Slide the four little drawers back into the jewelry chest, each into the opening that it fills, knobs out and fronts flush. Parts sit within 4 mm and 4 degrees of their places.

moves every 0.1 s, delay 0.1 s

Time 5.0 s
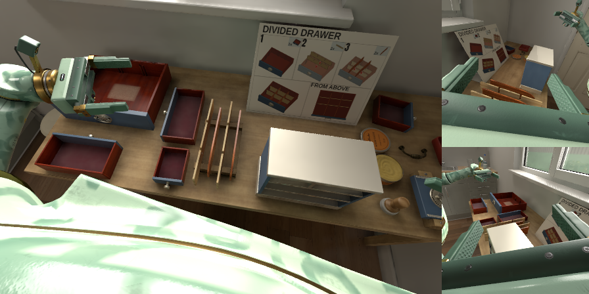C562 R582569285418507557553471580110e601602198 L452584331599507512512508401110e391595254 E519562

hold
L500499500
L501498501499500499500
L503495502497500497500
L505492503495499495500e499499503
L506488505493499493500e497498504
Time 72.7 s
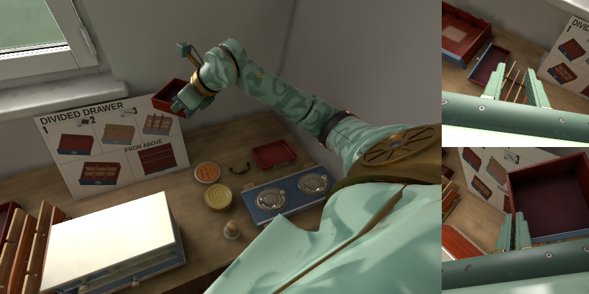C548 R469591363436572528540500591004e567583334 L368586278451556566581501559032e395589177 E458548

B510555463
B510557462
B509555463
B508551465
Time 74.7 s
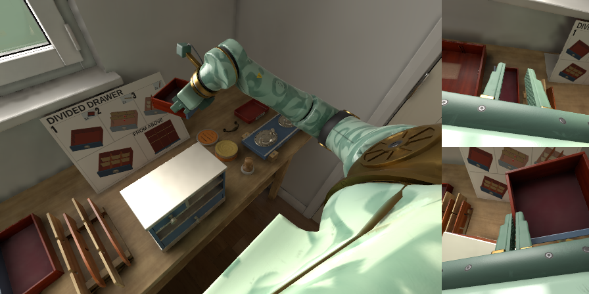C548 R469591363437572529541500591004e568583337 L368586278451556566581501559032e398589178 E458548

B495541473
B495536477
B496529481
B497520486
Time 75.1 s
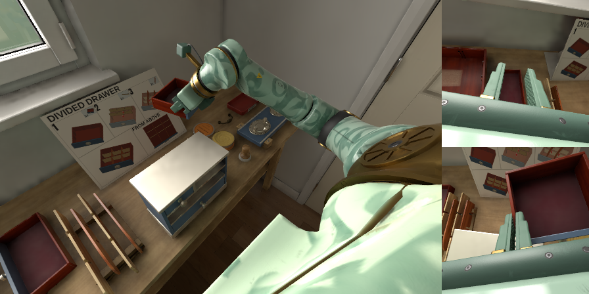C548 R469591363437572529541500591004e568583336 L369586278451556566581501559032e397589178 E458548

B499511493
B499505497
B497506495
B494512491
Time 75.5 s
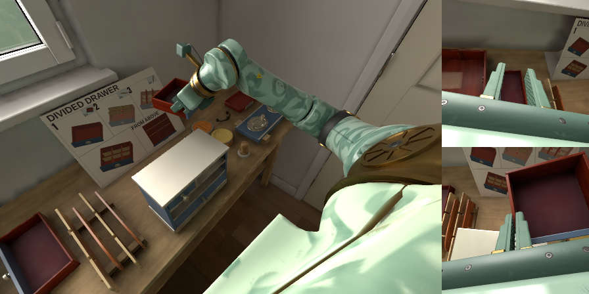C549 R469592363437572529541500591004e567583333 L368586277451557566581501559032e395589176 E458548

B491520486
B488527481
B486532476
B484537473
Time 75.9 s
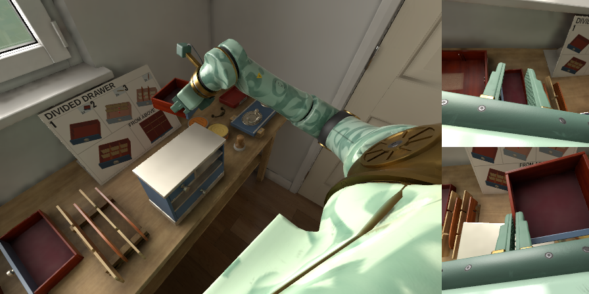C548 R469591363437572529541500591004e567583337 L368586278451556566581501559032e397589178 E458548

B482541470
B481543469
B481543469
B481543469
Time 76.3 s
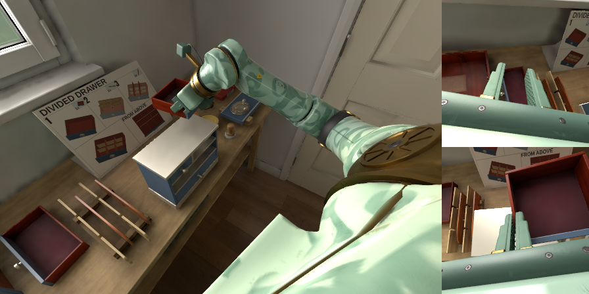C548 R469591363437572529541500591004e567583338 L368586278451556566581501559032e397589179 E458548

B482541470
B484537472
B486533476
B488528480
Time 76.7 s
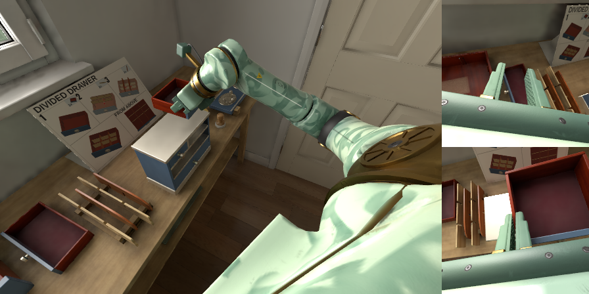C548 R469591363437572529541500591004e567583335 L368586278451556566581501559032e396589178 E458548

B490521485
B493514490
B497507495
hold
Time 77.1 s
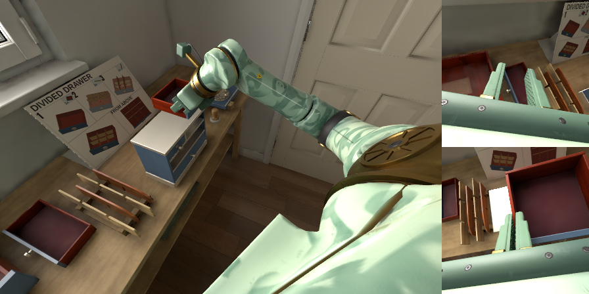C548 R469591363437572529541500591004e567583335 L368586278451556566581501559032e396589178 E458548

hold
hold
hold
R512509499
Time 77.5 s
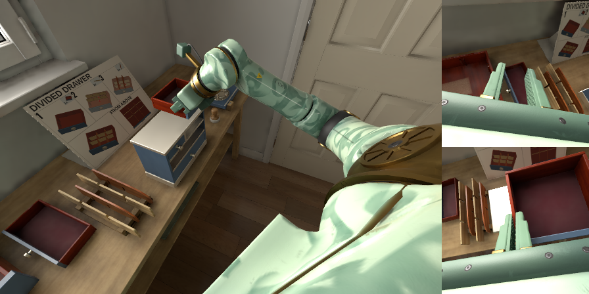C548 R469591363437572529541500591004e567583334 L368586278451556566581501559032e396589177 E458548

R525519499
R535525498
R540527498
R543525500e541498473
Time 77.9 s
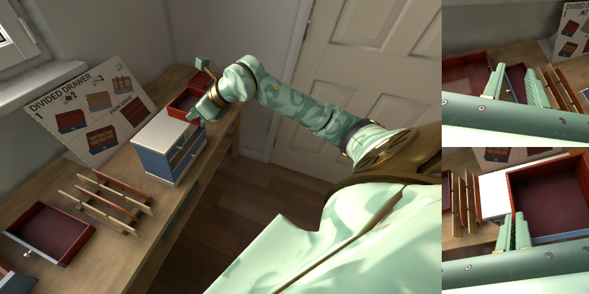C548 R483602363436572529541500591004e583584326 L368586278451556566581501559032e395589177 E458548

R542525503500501499500e536497473
R535532504e525502474
R524538505499500499500e513508478
R508535506e499513488
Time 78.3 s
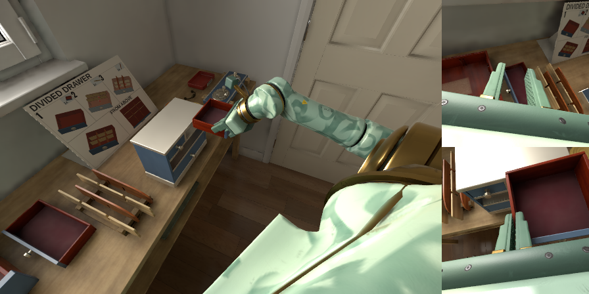C548 R497613364437572529542500591004e594584316 L368586278451556566581501559032e395589177 E458548

R495527507500501499500
R493515504
hold
hold
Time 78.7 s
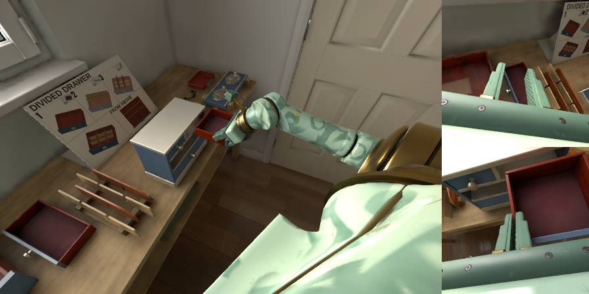C548 R496623366438573529542501591004e592589313 L369586278451556566581501559032e396589177 E458548

hold
hold
hold
hold
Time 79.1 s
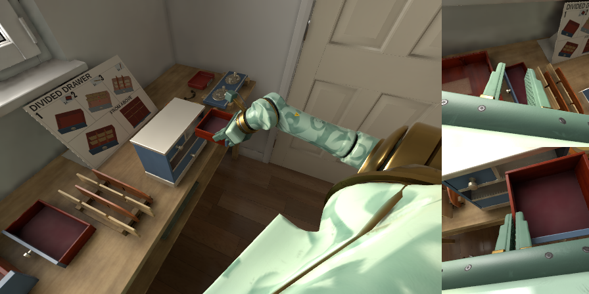C548 R496623366438573529542501591004e592589313 L369586278451556566581501559032e395589177 E458548

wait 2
R498502498500497500500
R496504496500493500500
R496504496500492500500
R496503496501493500500
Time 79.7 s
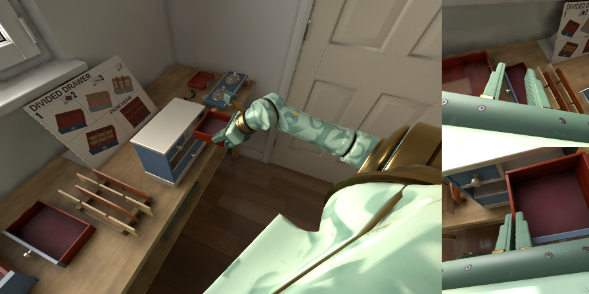C548 R495624365436573523535501594004e592588315 L369586278451556566581501559032e396589177 E458548

R493502499
R491500502500499500500
R493500503
R496499503
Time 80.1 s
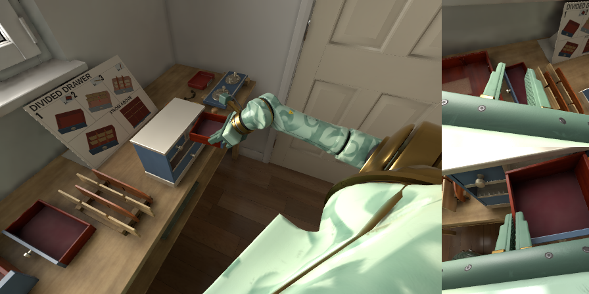C548 R492625365435573521531501595004e590589316 L369586278451556566581501559032e396589177 E458548

R498499504
R500499504
R497499502500502500500
R494499500500505500500
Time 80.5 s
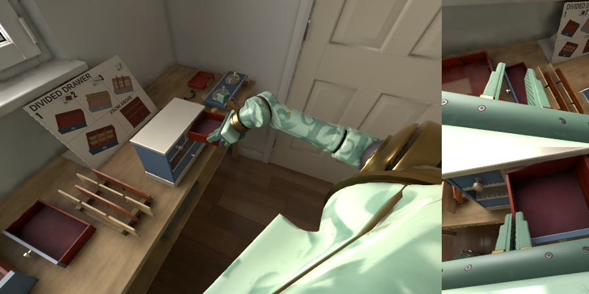C548 R491625367435573521532501595004e588589317 L369586278451556566581501559032e395589177 E458548

R491499499501506500500
R490499499501505500500
R491499499500504500500
R494499499501503501500
